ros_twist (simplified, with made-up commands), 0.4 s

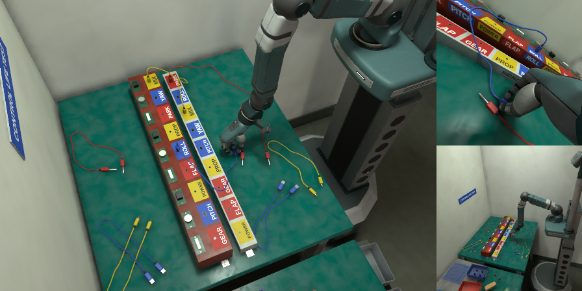R 527 33 20, -8 16 -98, 97 -19 -11, 4, tips 15 33 125, 16 60 125, 6 44 75. Base. Camera 879 729 1226, -21 -51 -83, -92 38 0

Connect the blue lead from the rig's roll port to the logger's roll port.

twist: {linear: {x: -0.014, y: 0.003, z: -0.007}, angular: {x: -0.01, y: -0.05, z: 0.04}}
gripper: {position: 0.004}
thumb: {thumb_x: 0.000, thumb_y: 0.000, thumb_z: 0.000}
index: {index_x: 0.000, index_y: 0.000, index_z: 0.000}
middle: {middle_x: 0.000, middle_y: 0.000, middle_z: 0.000}
cmd_vel: {linear: {x: 0.000, y: 0.000}, angular: {z: 0.000}}
